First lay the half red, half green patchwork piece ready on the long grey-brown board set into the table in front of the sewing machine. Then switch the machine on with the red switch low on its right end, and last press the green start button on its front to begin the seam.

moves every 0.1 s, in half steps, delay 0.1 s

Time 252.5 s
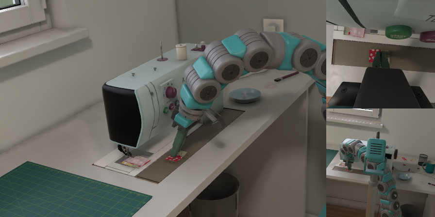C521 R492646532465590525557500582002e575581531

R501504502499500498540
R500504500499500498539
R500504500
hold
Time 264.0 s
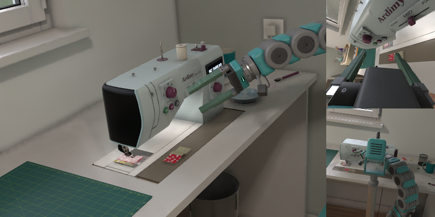C521 R509611539410543489533582547080e633577551

hold
hold
hold
hold
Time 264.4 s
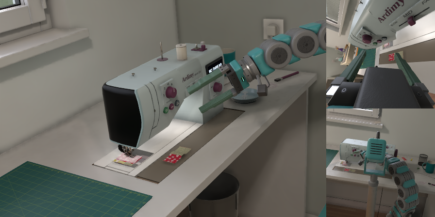C521 R509611539410543489533582547080e633577551

hold
hold
hold
hold
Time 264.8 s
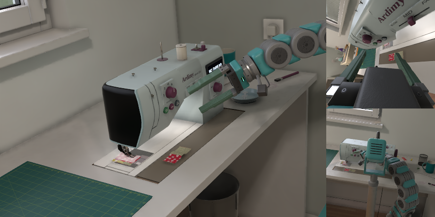C521 R509611539410543489533582547080e633577551

hold
hold
hold
hold
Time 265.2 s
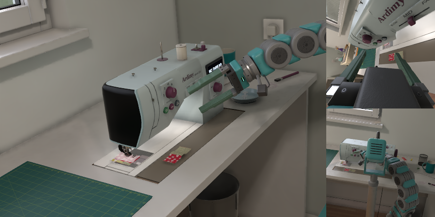C521 R509611539410543489533582547080e633577551

hold
hold
hold
hold
